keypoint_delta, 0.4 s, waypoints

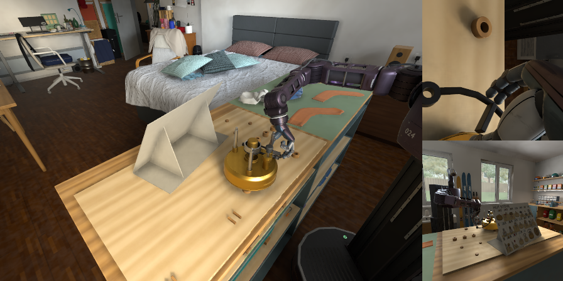R 249 499 624, -38 85 -35, 92 35 -17, 46, tips 12 10 105, 20 68 105, 5 69 105, -8 34 55, -18 33 50. Base. Camera 573, -1 58 82, 100 1 0

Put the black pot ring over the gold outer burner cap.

R500502499t500500499i500500500m500499500r500500500l500500500 B500500500
